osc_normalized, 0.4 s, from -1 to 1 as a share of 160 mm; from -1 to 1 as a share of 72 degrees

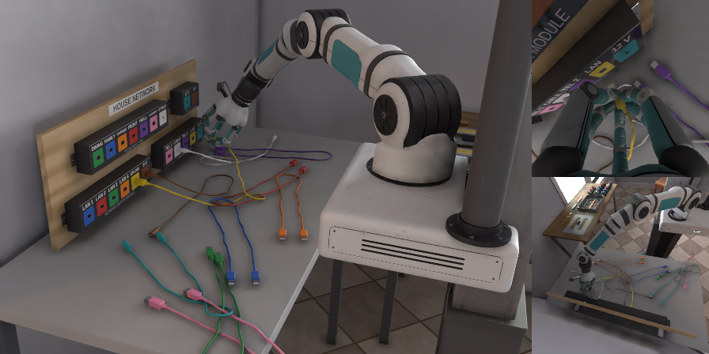R 671 -537 71, 55 1 -83, -83 0 -55, 17, tips 0 -18 145, 13 -4 146, 10 12 143, -10 12 144, -13 -5 146. Base. Camera -10 988 707, 29 -86 -41, -94 -33 3

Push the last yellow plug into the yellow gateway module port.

[0.080, 0.000, -0.028, 0.000, 0.000, 0.000, 0.79, 0.000, 0.000, 0.000, 0.000, 0.000, 0.000, 0.000, 0.000, 0.000, 0.000, 0.000, 0.000, 0.000, 0.000, 0.000, 0.000, 0.000, 0.000]
